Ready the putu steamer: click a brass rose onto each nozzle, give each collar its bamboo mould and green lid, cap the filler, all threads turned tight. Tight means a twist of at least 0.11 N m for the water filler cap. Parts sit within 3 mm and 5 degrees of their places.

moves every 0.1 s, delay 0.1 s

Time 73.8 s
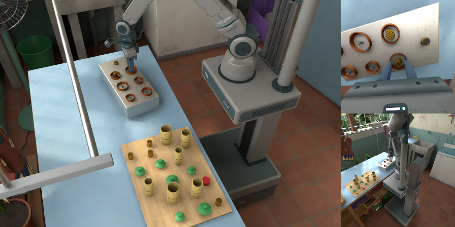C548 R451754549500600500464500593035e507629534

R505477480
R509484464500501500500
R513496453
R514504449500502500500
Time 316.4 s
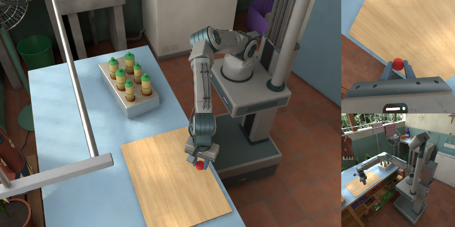C548 R525759419500600500407500538031e532685502

R465472554500494500500
R464475556500493500500
R464478557501492500500
R463479557501491500500e492480549
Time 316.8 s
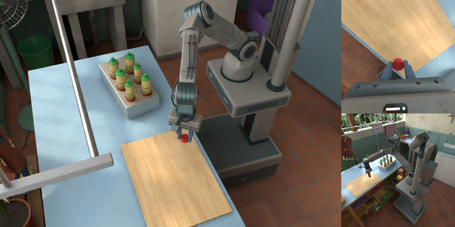C548 R511748441500600499405500530031e525671523

R463481556500489500500
R463482557500488500500
R463482558500488500500
R463482558500488500500
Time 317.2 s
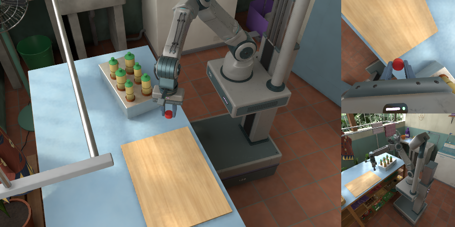C548 R496740464500600500401500514031e523663544

R462482558500488500500e500492542
R462483557500488500500e499496539
R462483557500487500500e500497537
R463483557500487500500e502499534
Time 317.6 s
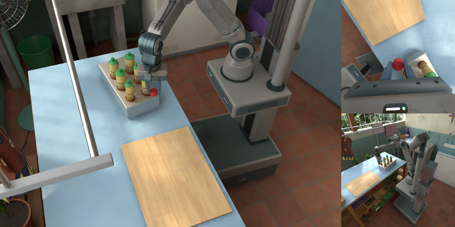C548 R480733488500600499400500497031e524659561

R463482557500487500500e501501532
R463483557500488500500e499503530
R462484558500488500500e497505528
R462486558500489501500e496507526
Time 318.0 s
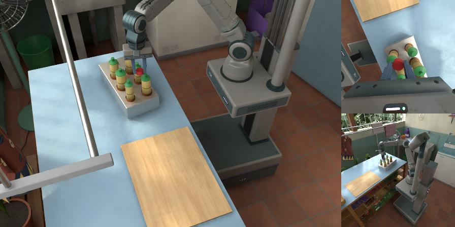C548 R465726511500600499402500479031e524659575

R462489558500489501500e494510525
R462493558500490501500e491513523
R462501559501491500500e488517522
R462509558501492500500e486520521
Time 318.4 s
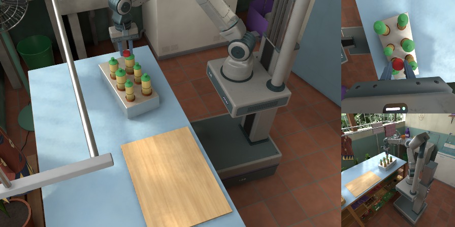C548 R449722535500600499406500465031e521663585

R464520555500494500500e484522521
R468532550500495501500e485523520
R476546538e486524519
R483553525500498501500
